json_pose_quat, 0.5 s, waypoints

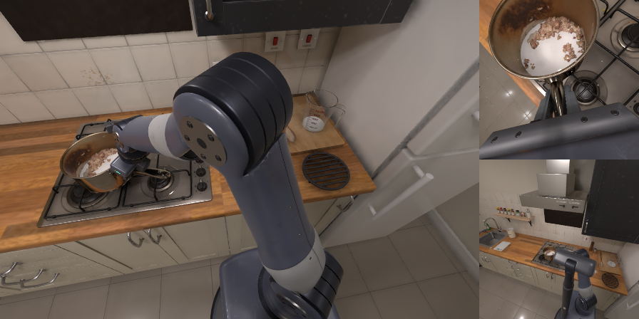R 433 408 150, 23 42 -88, 86 -52 -2, 24. Base. Head -10 52. Camera 16 143 675, 61 -11 -79, -17 -99 0
{"arm": {"position": [0.433, 0.408, 0.150], "rotation": [0.128, -0.845, -0.475, -0.211], "gripper": 0.024}, "base": [0.000, 0.000, 0.000], "head": [-0.173, 0.906]}

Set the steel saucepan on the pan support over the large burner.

{"arm": {"position": [0.444, 0.492, 0.153], "rotation": [0.156, -0.800, -0.536, -0.221], "gripper": 0.000}}
